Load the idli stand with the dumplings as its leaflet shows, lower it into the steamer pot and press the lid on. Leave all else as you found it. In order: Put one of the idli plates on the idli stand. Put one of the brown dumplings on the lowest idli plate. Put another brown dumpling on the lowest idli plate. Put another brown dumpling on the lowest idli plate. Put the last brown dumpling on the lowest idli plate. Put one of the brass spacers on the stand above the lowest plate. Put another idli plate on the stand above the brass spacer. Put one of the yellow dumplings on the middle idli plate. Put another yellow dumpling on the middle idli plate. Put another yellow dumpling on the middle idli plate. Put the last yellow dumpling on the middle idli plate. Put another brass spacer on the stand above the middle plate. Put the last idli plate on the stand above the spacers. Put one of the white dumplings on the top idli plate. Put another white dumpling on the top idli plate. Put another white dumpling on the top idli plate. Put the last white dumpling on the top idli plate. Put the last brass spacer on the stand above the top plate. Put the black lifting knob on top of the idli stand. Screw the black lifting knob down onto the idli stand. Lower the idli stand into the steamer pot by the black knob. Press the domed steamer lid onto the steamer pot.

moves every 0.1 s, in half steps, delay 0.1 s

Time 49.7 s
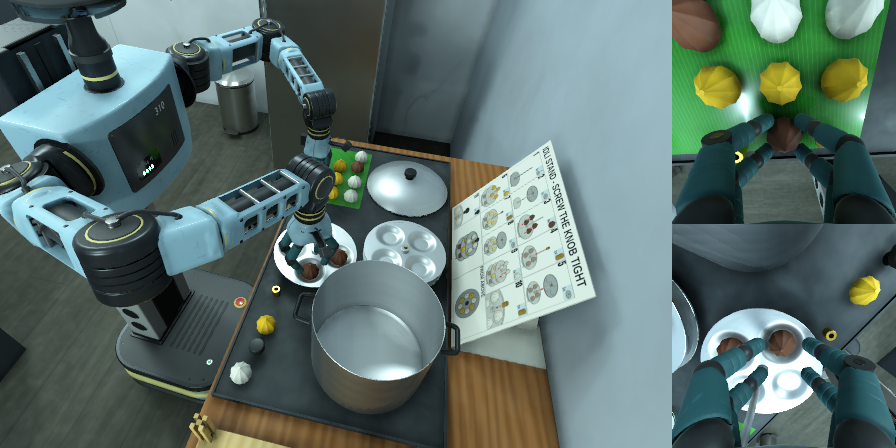C548 R492664375500600500408499461038t519473631i519527631m481527631r481473631e438597323 L496681466500600500472500404020t519518630i519482631m481482630r481519631e457616531

R418506433500544500500 L484424433500514500500e546480463
R406514410500554500500 L478424398500520500500t499497500i500505499m500504499r500496499
R408520393502560501500 L474434374500526500500i500505498m500505498r500495498
R422520379502562501500 L474448363502528501500t500496499i500506498r500494498
R439522369500562503500e394518436 L472460359500530500500
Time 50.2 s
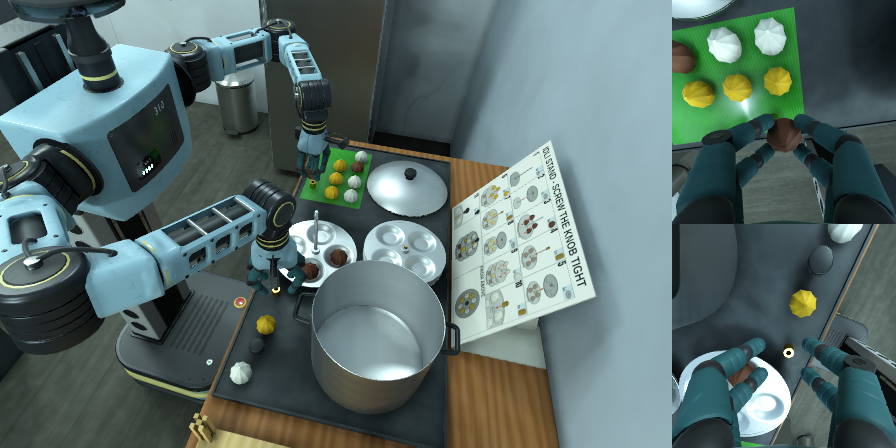C548 R476666358501600500400501495038t519473631i519527631m481527631r481473631e423597309 L493666448500600500460500408019t518518631i519483631m481482630r481518630e467613523

R457526382499554502500 L470466357500530500500
R473534410499542502500 L469472356498530499500m500505499
R483534443499526502500 L469478356499530502500
L470484355497530500500e534486360
L470498357497528500500
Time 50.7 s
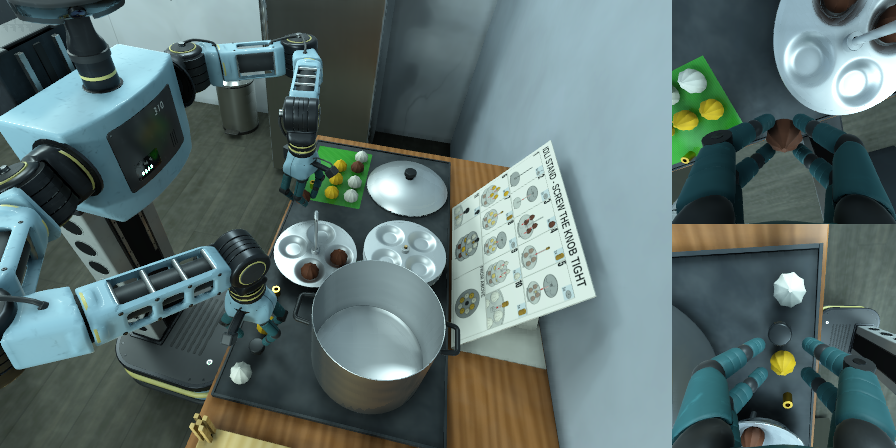C548 R469672338500600501404500527038t519473631i519527631m481527631r481473631e405601299 L487660417500600501441501419017t519517630i519483630m481483630r481518630e482610496

L472520364498528499500
L476542391498522499500
L485560432496514499500
R499500502 L492562469
L498550493496502499500
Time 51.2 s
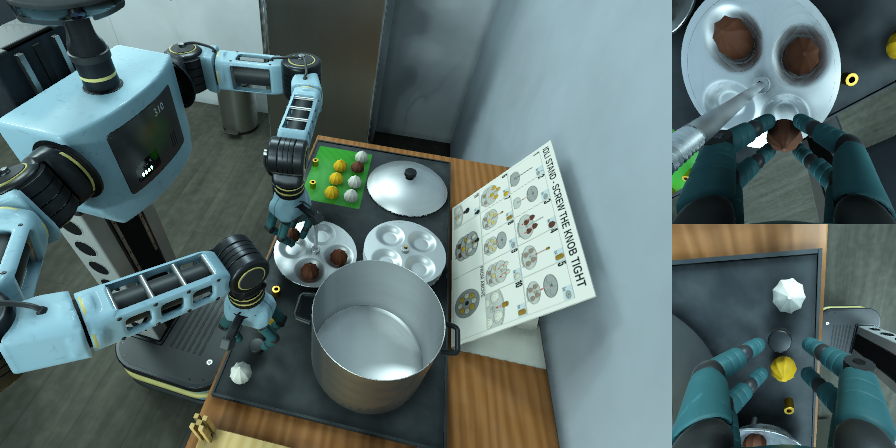C548 R469673337500600500404500528038t519473631i519527631m481527631r481473631e405602298 L482668392500600501428500430017t519517630i519483630m481483630r481517630e485613469

L500534503
hold
Lt500499500i500502499m500502499r500498499
R499498502
hold
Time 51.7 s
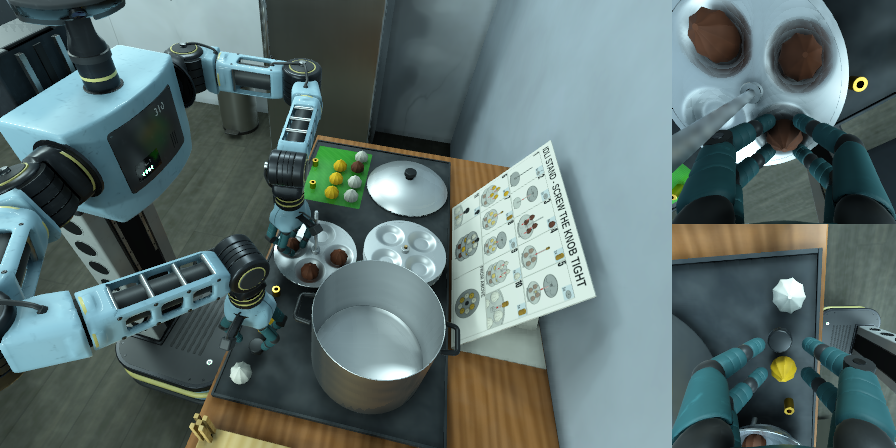C548 R469673337500600500404500528038t519473631i519527631m481527631r481473631e405602298 L482672392500600500428500431017t519517630i519483630m481483630r481518630e485615469

hold
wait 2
R500498506 L499500504
hold
hold
L499498504
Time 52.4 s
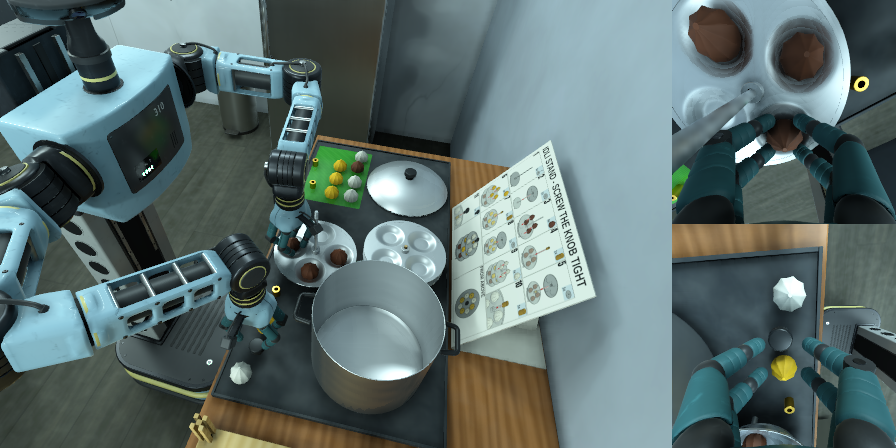C548 R469673338500600500404500528038t519473631i519527631m481527631r481473631e405602298 L483672393500600500428500431018t519517631i519483630m481483630r481518630e485615469

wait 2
Lm500502500
Lt500499500i500501500m500501500r500498500
L499498502t499500500i500501500m500500499r500499500
L499496502t500502500i500498500m500498500r500502500
L499492502t500505500i500496500m500496500r500504500
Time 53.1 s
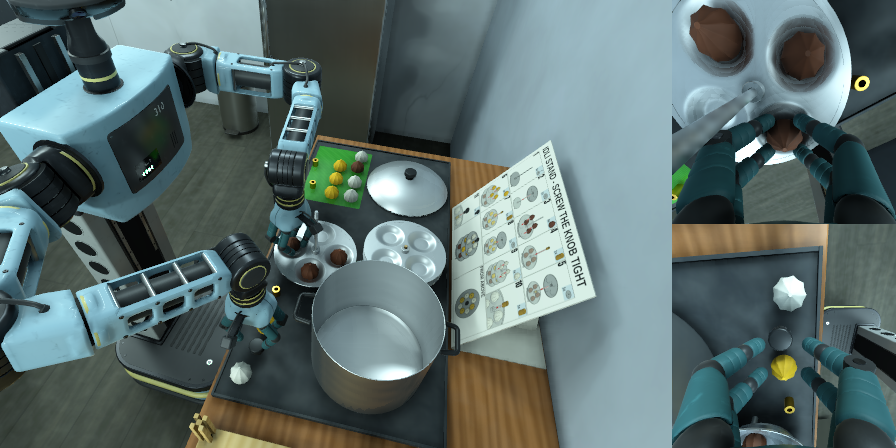C548 R469673338500600500404500528038t519473631i519527631m481527631r481473631e405602298 L483672393500600500428500431018t519517631i519483630m481483630r481518630e485615469

L499476502t500509500i500491500m500492500r500509500
L499454502t500508500m500492500
L513442522500496500500m500494501r500505501
L544448557500490500500
L570462590500484500500
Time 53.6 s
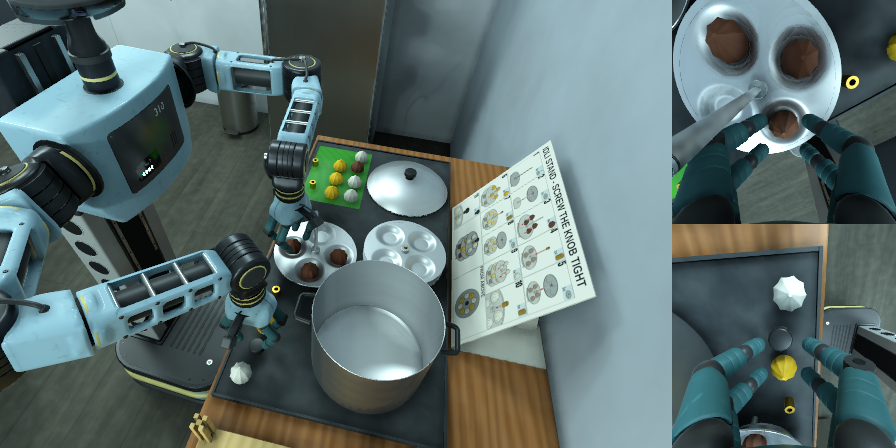C548 R469673338500600500404500528038t519473631i519527631m481527631r481473631e405602298 L483666393500600500428500430036t519527631i519474631m481475630r481526630e485612470

L587478613500480500500
L590486621500476500500
L589492626500476500500
L584498629503476500500
L577504634503476500500
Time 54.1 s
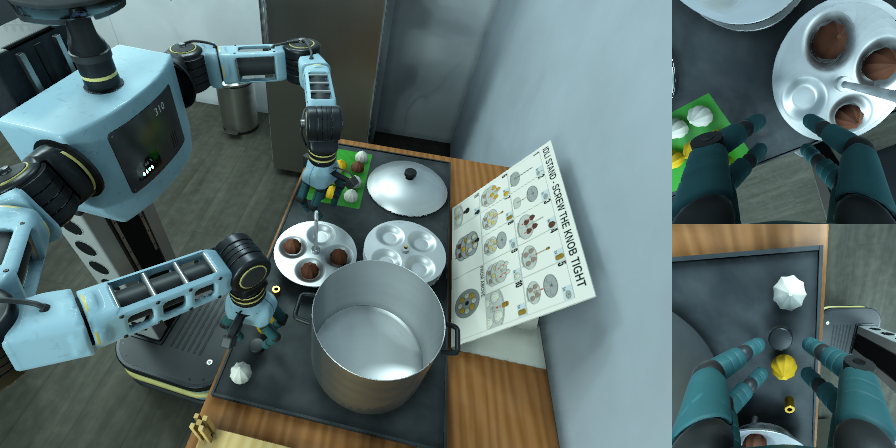C548 R469673338500600500404500528038t519473631i519527631m481527631r481473631e405602298 L500661416500600499439499420037t519527631i519474631m481473631r481527631e484610491

L572510637503476500500
L565514642501476498500
L558518643501476498500e456504584
L551522645501476498500e453502575
L545528646503476500500
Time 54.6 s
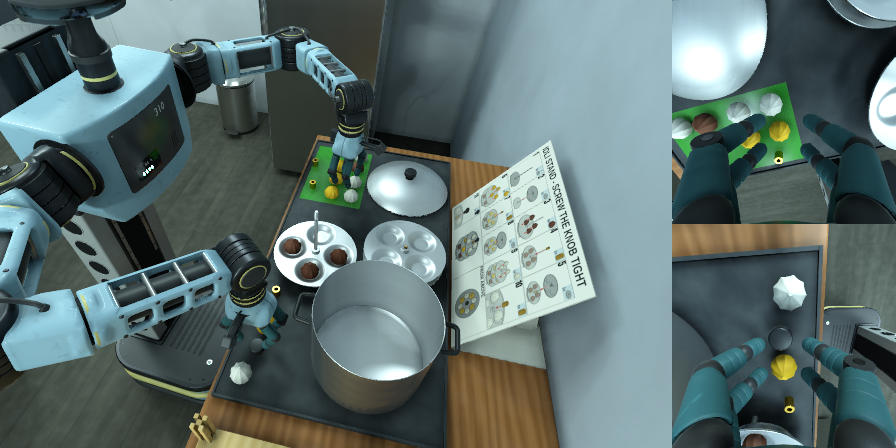C548 R469673338500600500404500528038t519473631i519527631m481527631r481473631e405602298 L517663448500600499456499410037t519527631i519473631m481473631r481527631e474612514

L541530645502476501500
L533536630502480501500
L525542599501484498500
L514538563501490498500
L506522532
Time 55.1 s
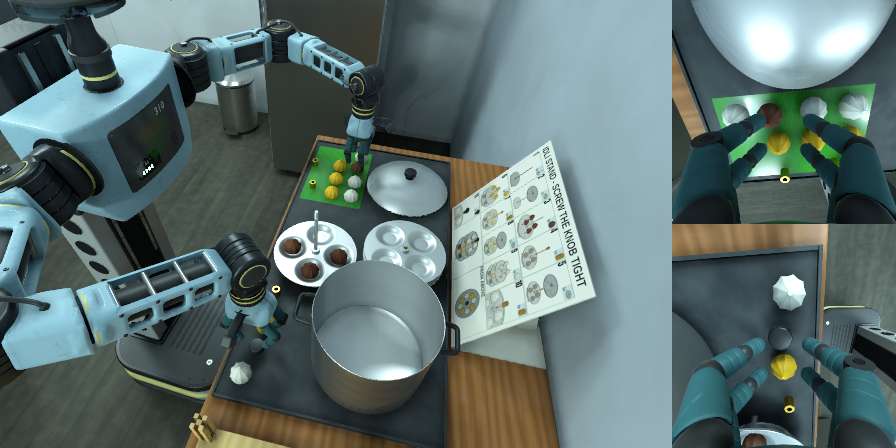C548 R469673338500600500404500528038t519473631i519527631m481527631r481473631e405602298 L524670474499600499469499405037t519527631i519473631m481473631r481527631e466613524

hold
hold
hold
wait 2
L497498497
L498498496
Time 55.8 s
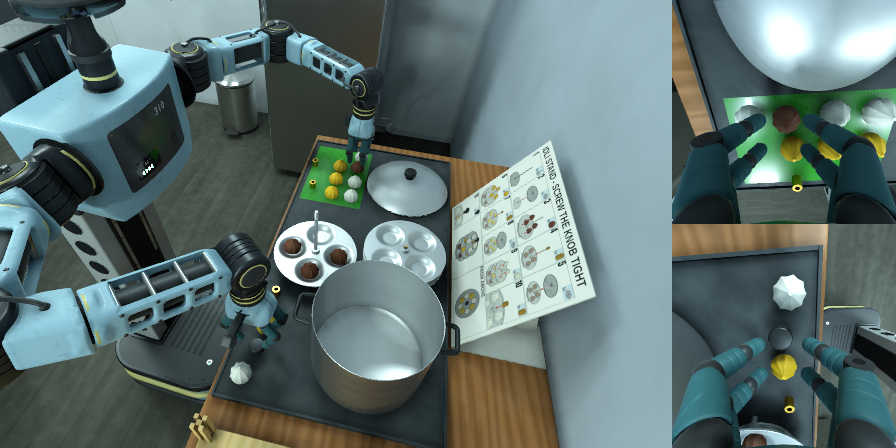C548 R469673338500600500404500528038t519473631i519527631m481527631r481473631e405602298 L525673478500600500471500404037t519527631i519473631m481473631r481527631e465614525

hold
hold
hold
L498516499m500501500r500499500
L500534497t500497500i500505500m500506499r500494499
L500544497t500501500i500499500m500501500r500499500
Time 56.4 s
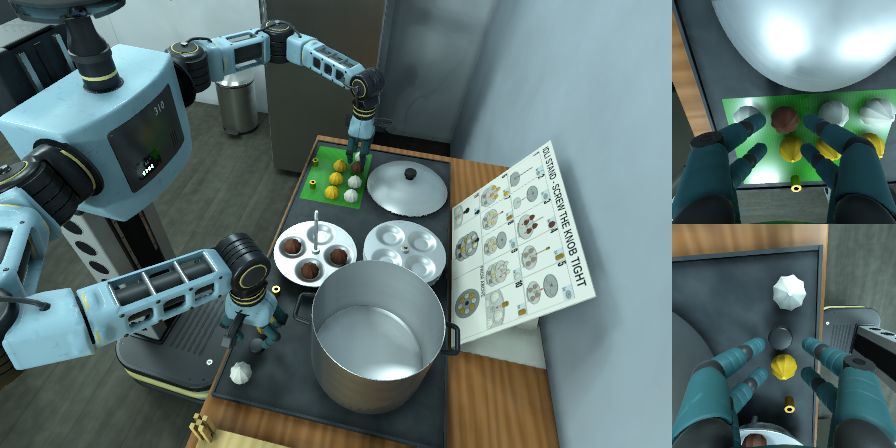C548 R469673338500600500404500528038t519473631i519527631m481527631r481473631e405602298 L526673477500600500471500404037t519527631i519473631m481473631r481527631e465614525

L498542499t500497500i500505500m500505499r500495499
L497530500t500500501i500499500m500498500r500502500
L497518500t500499500
L497508500
hold
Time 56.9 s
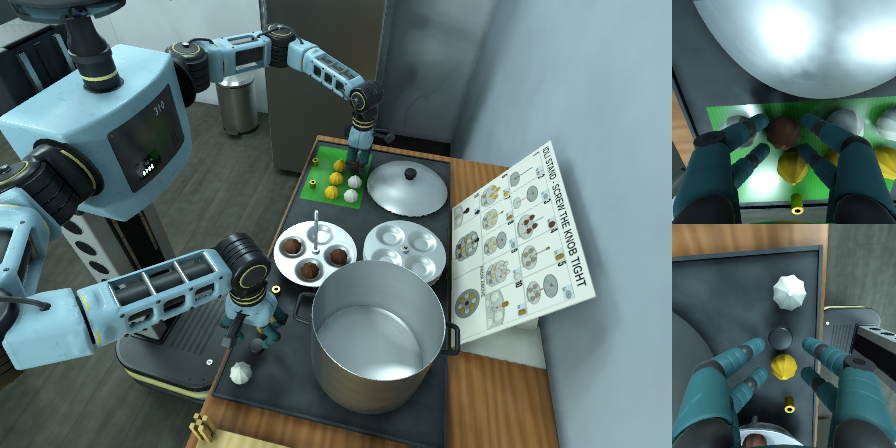C548 R469673338500600500404500528038t519473631i519527631m481527631r481473631e405602298 L526682477500600500471500404034t519525631i519475631m481475631r481525631e466617524

hold
hold
Lt500490500i500510500m500511500r500490500
Lt500498500i500504500m500504500r500496500
Lt500497500
Lt500495500i500504500m500504500r500496500
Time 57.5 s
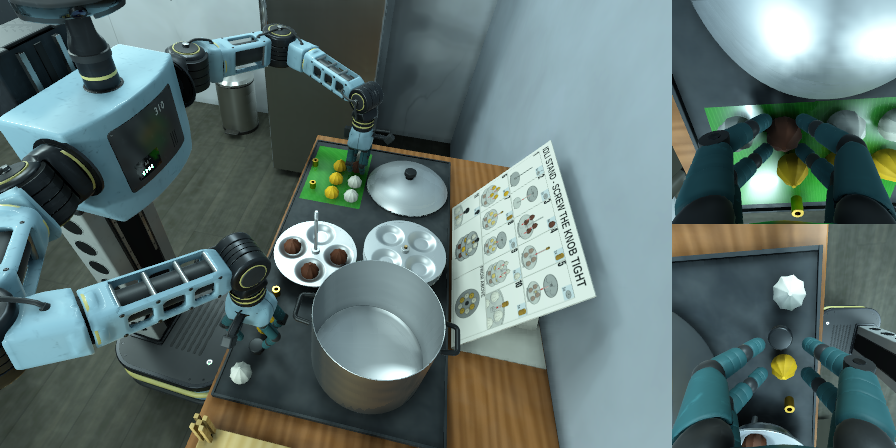C548 R469673338500600500404500528038t519473631i519527631m481527631r481473631e405602298 L526682477500600500471500404025t519521631i519479631m481479631r481521631e466617524

Lt500496500
Lt500495500
Lt500499500i500501500m500501500r500499500
Lt500495498i500506498m500506498r500494498
Lt500495498i500508497m500508497r500492497
Lt500494498i500509497m500509497r500491497
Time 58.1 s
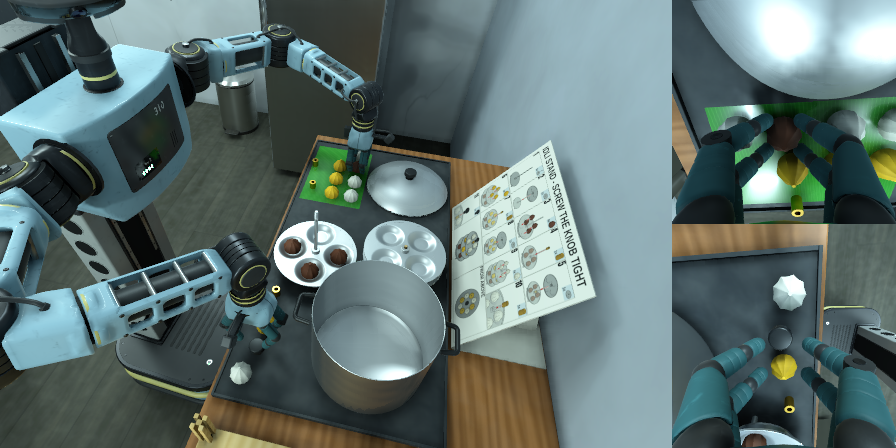C548 R469673338500600500404500528038t519473631i519527631m481527631r481473631e405602298 L526682477500600500471500404019t519517631i519481631m481482631r481518631e466617524

hold
Lt500496499i500507498m500507498r500494498
L495484496500502500500i500505499m500505499r500495499
L494456489500504500500
L485436460500514500500
L469432417500528500500t499498499i500506498
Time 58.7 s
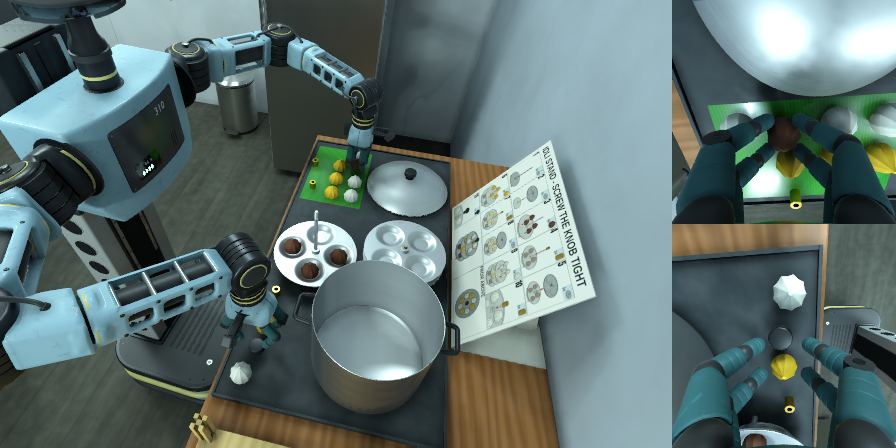C548 R469673338500600500404500528038t519473631i519527631m481527631r481473631e405602298 L525678476500600500470500405017t519516631i519482631m481482631r481517631e466616524

L455442378500540500500t499497499i500507498m500506498r500494498e539482455
L445458356500548500500m500507498e550482440
L442468348500550500500t500496499i500508498m500508498r500493498
L440476347500552500500i500507498
L441478345500552500500
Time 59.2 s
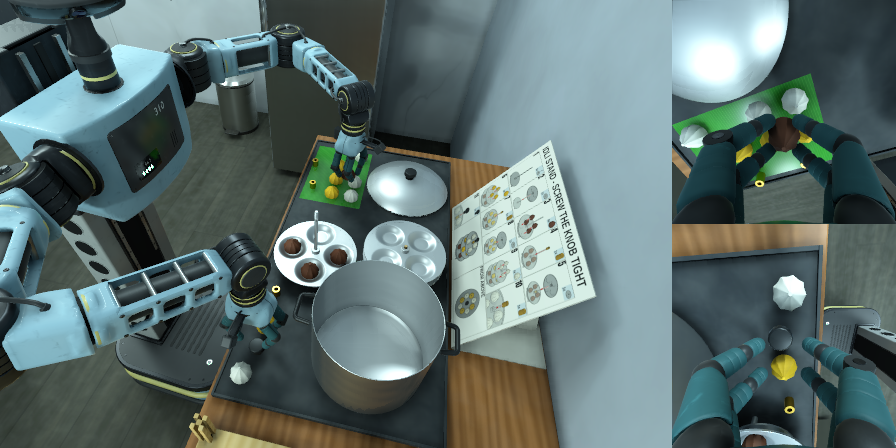C548 R469673338500600500404500528038t519473631i519527631m481527631r481473631e405602298 L515667445500600500439501421016t518516631i519484631m481483631r481517631e476612511

L441482345499552502500
L441488345499552502500
L440492344499552502500
L445506362497548500500
L456528392497538500500
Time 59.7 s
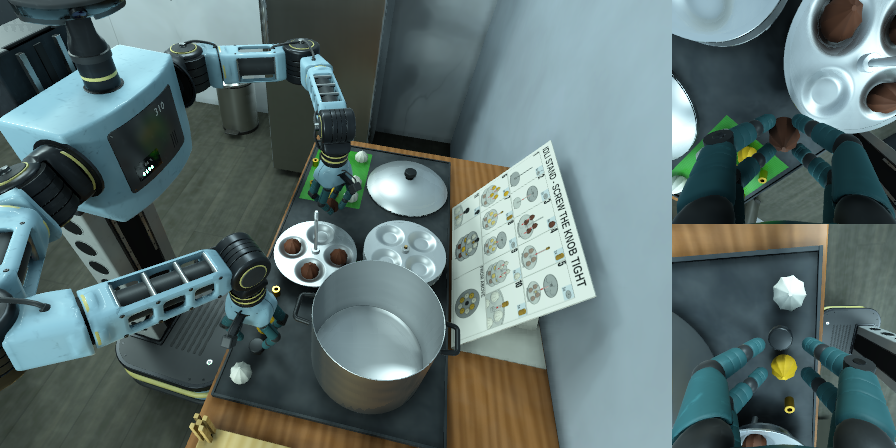C548 R469673338500600500404500528038t519473631i519527631m481527631r481473631e405602298 L504665415500600501415500447016t519516631i519484631m481484631r481517631e483612491

L471542432497524500500
L486544467498512499500
L494532489
hold
L499506502t500498500i500503499m500503499r500496499
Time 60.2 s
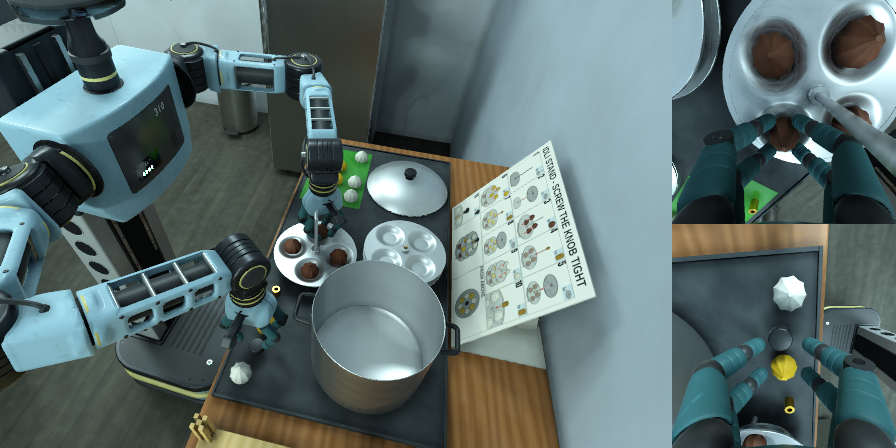C548 R469673338500600500404500528038t519473631i519527631m481527631r481473631e405602298 L499672403500600501409500460015t519516631i519484631m481484631r481516631e485615478

hold
hold
Lm500504498
hold
hold
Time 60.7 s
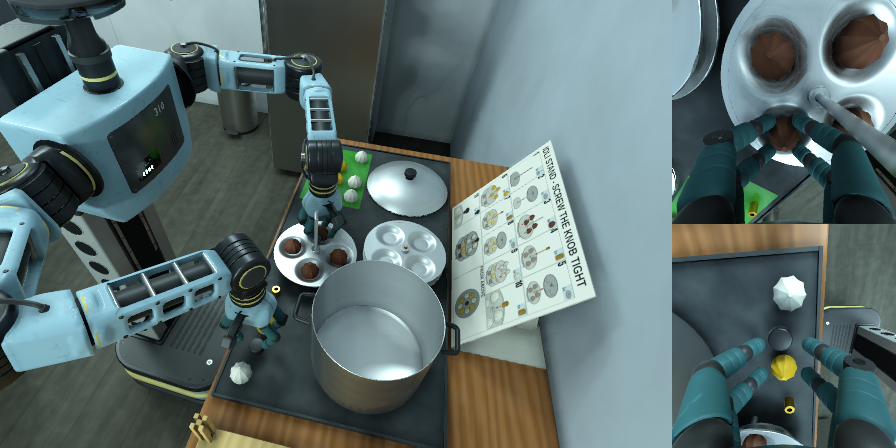C548 R469673338500600500404500528038t519473631i519527631m481527631r481473631e405602298 L499673403500600500409500459016t519516631i519484631m481484631r481517631e485615478

L499498504
hold
L499500504
hold
hold
L499498502t500499499i500502499m500502499r500498499
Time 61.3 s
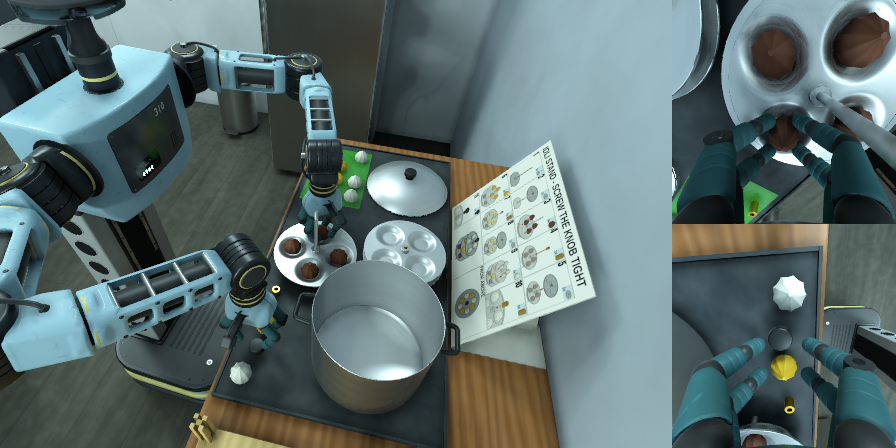C548 R469673338500600500404500528038t519473631i519527631m481527631r481473631e405602298 L499673403500600500409500460016t519516631i519484631m481484630r481517631e485615478

L499496502t500499500i500501500m500499500r500499500
L499492502t500502500i500498500m500498500r500502500
L497486503t500504500i500496500m500496500r500504500
L497468503t500511500i500489500m500490500r500511500
L498452509497502500500t500510500
L494454543486510495500t500507500i500494500m500494500r500506500
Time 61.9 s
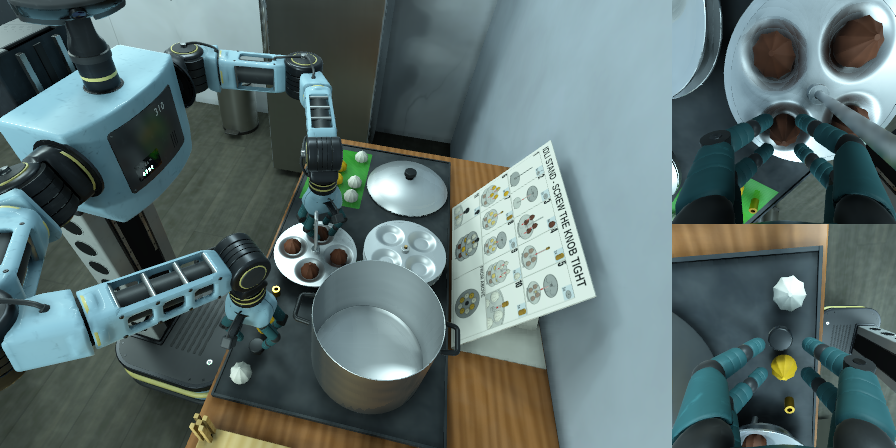C548 R469673338500600500404500528038t519473631i519527631m481527631r481473631e405602298 L499669403500600500409500460030t519523631i519477631m481477631r481523631e485613479

L490468581470518489500t500502500
L484488619457528486500
L480502639448532487500m500500501
L477512648447534488500
L476516649444536491500
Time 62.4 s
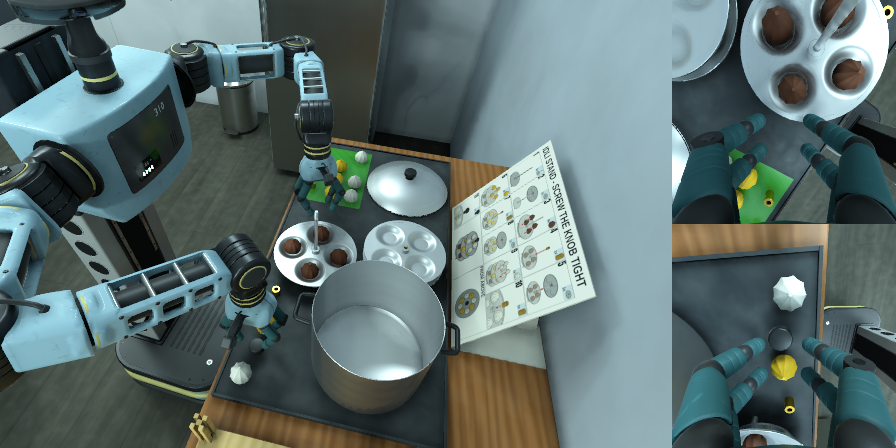C548 R469673338500600500404500528038t519473631i519527631m481527631r481473631e405602298 L497665423507596473403500475038t519527631i519473631m481473631r481527631e472616516

L477516648444536494500
L480518642446534495500
L486526613456524496500
L494534580469516496500
L497528543483510498500
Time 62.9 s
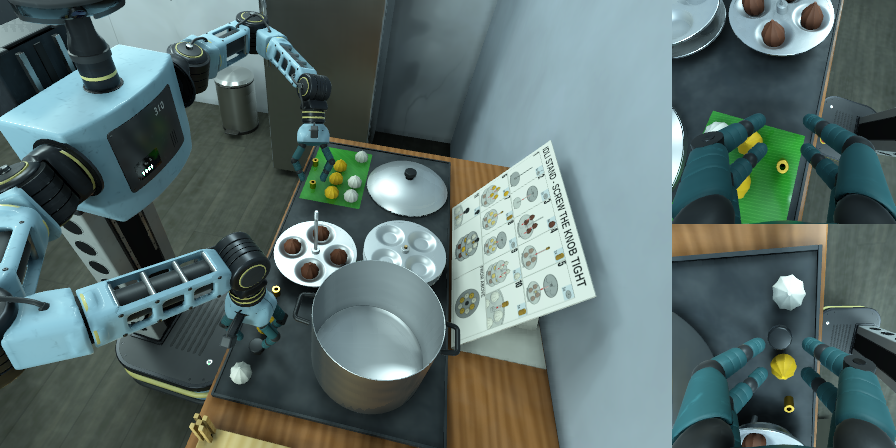C548 R469673338500600500404500528038t519473631i519527631m481527631r481473631e405602298 L493668449501580440400499498038t519527631i519473631m481473631r481527631e443614539

L499516520
hold
hold
hold
hold
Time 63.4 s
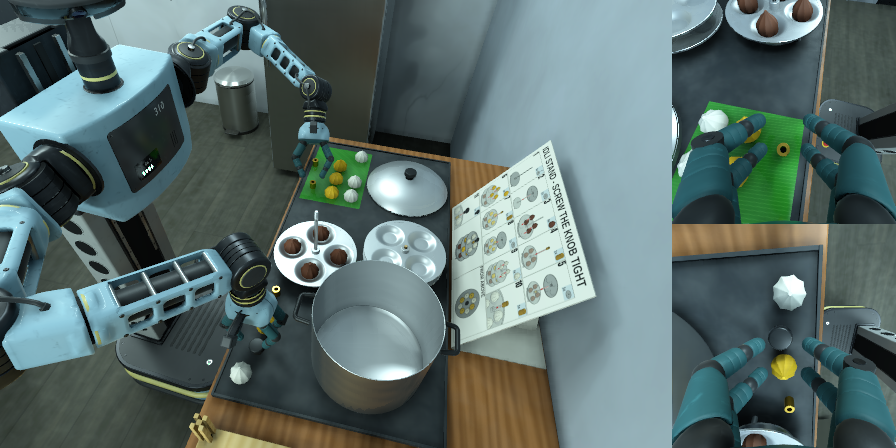C548 R469673338500600500404500528038t519473631i519527631m481527631r481473631e405602298 L492672454499575434400500502038t519527631i519473631m481473631r481527631e439613541

hold
hold
L497498497
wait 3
L500514500t500495500i500504500m500505500r500495500
L501528498t500491498i500512497m500513496r500487497
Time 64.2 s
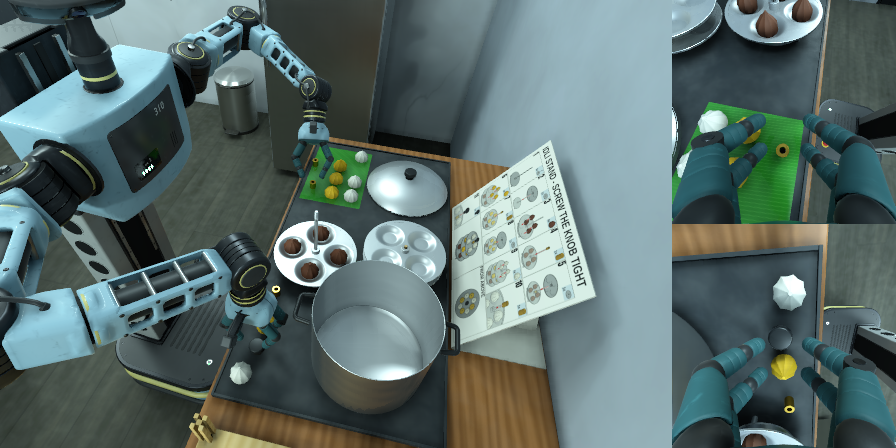C548 R469673338500600500404500528038t519473631i519527631m481527631r481473631e405602298 L492672454499576435400500502036t519526631i519474631m481474631r481526631e439613541

L500536497t500496500i500504500m500504500r500496500
L498534499t500490497i500514496m500515495r500486496
L497526500t500501501i500498501m500497501r500503501
L499518502
Lm500492502r500507502
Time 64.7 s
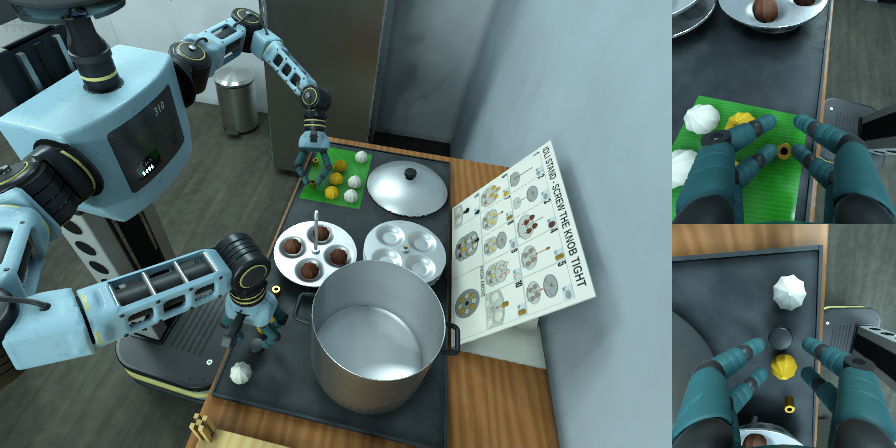C548 R469673338500600500404500528038t519473631i519527631m481527631r481473631e405602298 L493679453498575434400500502022t519520631i519482630m481482630r481519630e441614540

Lm500496501r500503501
Li500498501
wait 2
Lm500510501r500490501
hold
Lm500510500r500489500
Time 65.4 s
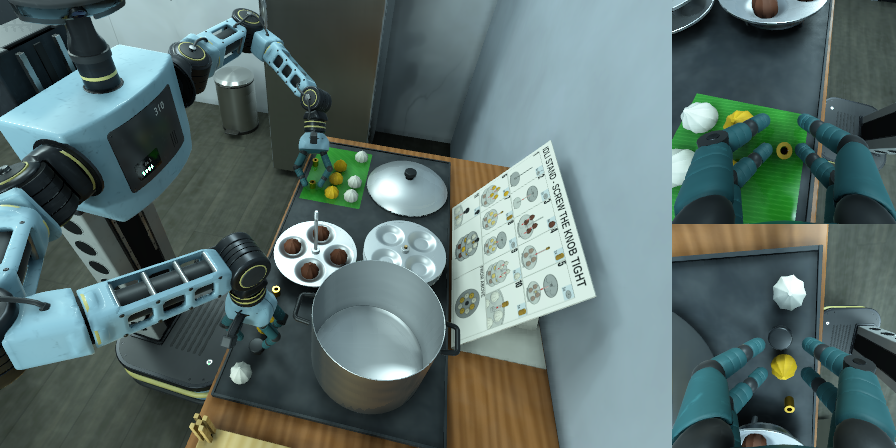C548 R469673338500600500404500528038t519473631i519527631m481527631r481473631e405602298 L493679453499576435400500502027t519522631i519478631m481484632r481516632e441614540

Lm500507499r500492499
Lm500512498r500488497
Lm500514497
hold
Lr500488496
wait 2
L498476490
L498448477
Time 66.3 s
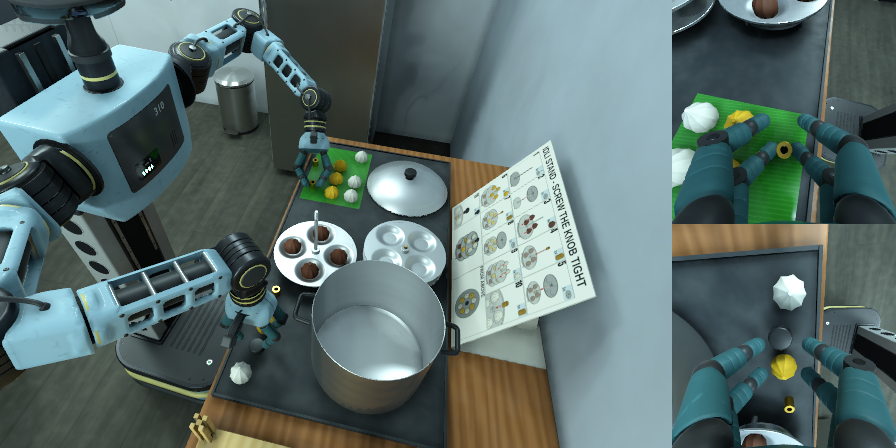C548 R469673338500600500404500528038t519473631i519527631m481527631r481473631e405602298 L493679454499576435400500502027t519522631i519478631m481486634r481515633e441614540

L501418448
L503402415
L504398386e578508462
L506398372e597504444
L504402365e606498428
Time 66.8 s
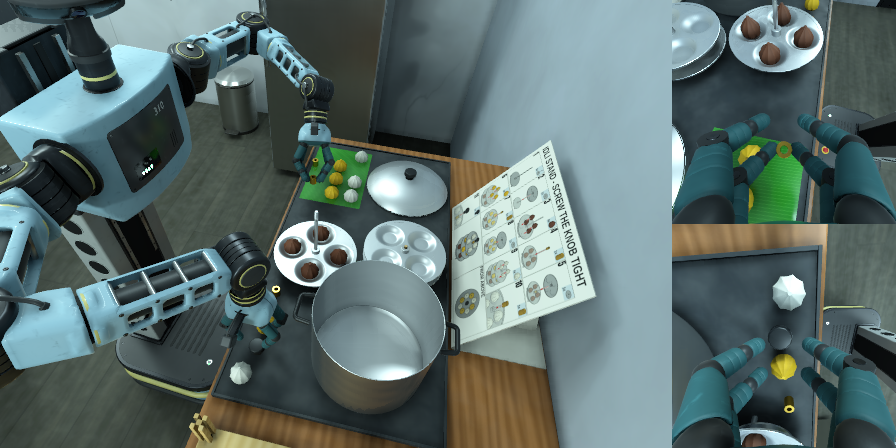C548 R469673338500600500404500528038t519473631i519527631m481527631r481473631e405602298 L493663441498576435400500502027t519522631i519478631m481486634r481515633e448615537

L503406362e608492413
L502410361e604482402
L502414358
L503418357
L503428359
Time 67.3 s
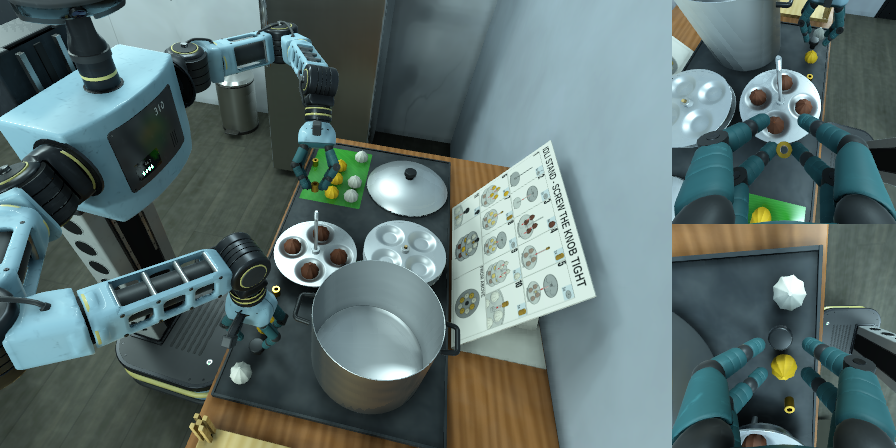C548 R469673338500600500404500528038t519473631i519527631m481527631r481473631e405602298 L495644411498576435400500503027t519522631i519478631m481486634r481515633e471613518

L502450379
L501476411
L501492448
hold
hold
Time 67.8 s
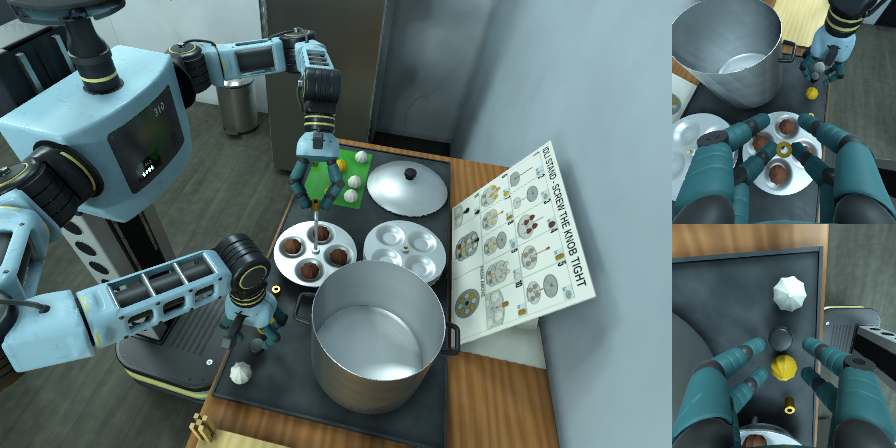C548 R469673338500600500404500528038t519473631i519527631m481527631r481473631e405602298 L496634387498576435400500503027t519522631i519478631m481486634r481515633e482608497

hold
hold
hold
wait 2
L499500504
hold
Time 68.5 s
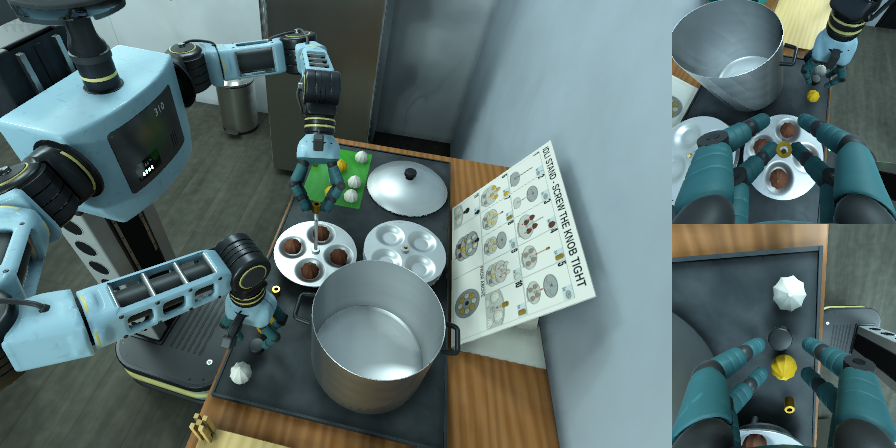C548 R469673338500600500404500528038t519473631i519527631m481527631r481473631e405602298 L496634386499576435400500502027t519522631i519478631m481486634r481515633e482608496

hold
hold
L497500503
L499504504
L499508504
L499510502
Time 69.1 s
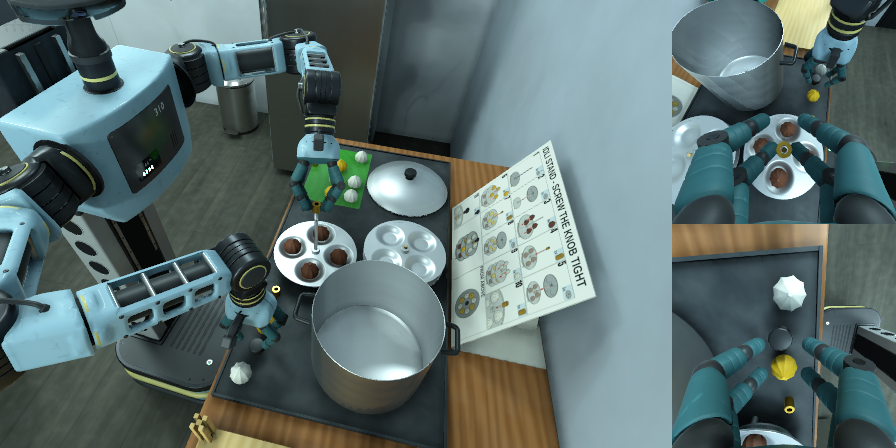C548 R469673338500600500404500528038t519473631i519527631m481527631r481473631e405602298 L496635387499576435400500502027t519522631i519478631m481486634r481515633e482609497

L499508502
hold
hold
hold
L497518503
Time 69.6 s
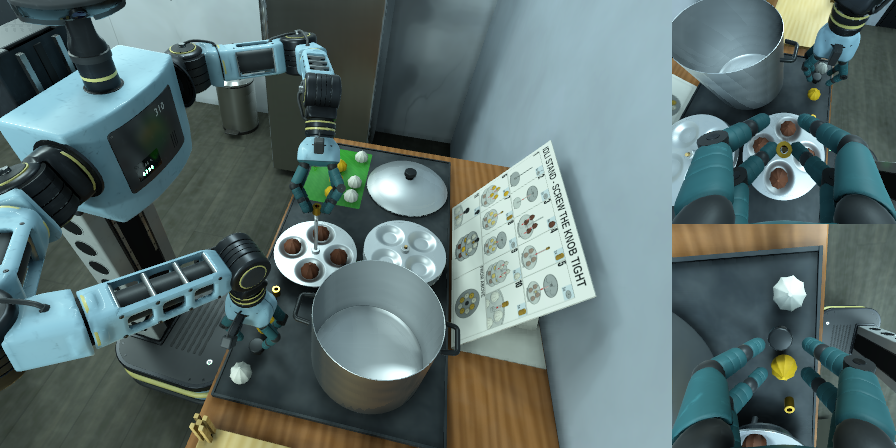C548 R469673338500600500404500528038t519473631i519527631m481527631r481473631e405602298 L496636387498576435400500502027t519522631i519478631m481486634r481515633e482609497

L499538502
L499564502
L499580502e498528509
L499592502
L496594502
